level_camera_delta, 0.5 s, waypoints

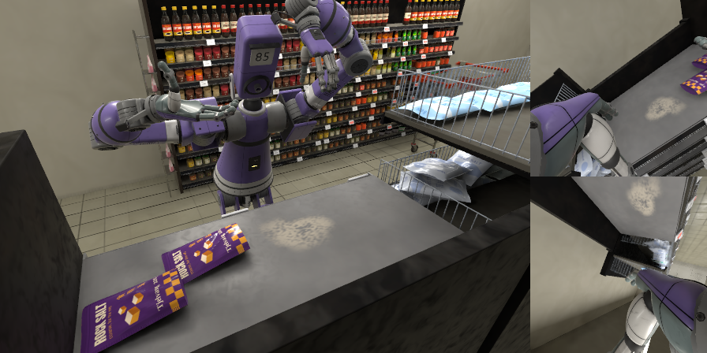R -137 143 638, 55 -78 -30, 82 57 3, 96, tips 15 -36 106, 21 129 107, 4 130 108, -13 131 104. L 130 196 847, 0 100 0, -42 0 91, 96, tips 15 12 123, 21 -106 124, 4 -106 125, -13 -107 122. Camera 516, -1 50 86, 100 2 0

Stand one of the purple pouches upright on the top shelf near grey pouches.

R490570380650489414500t500500500r500500500 L500500500500500500500
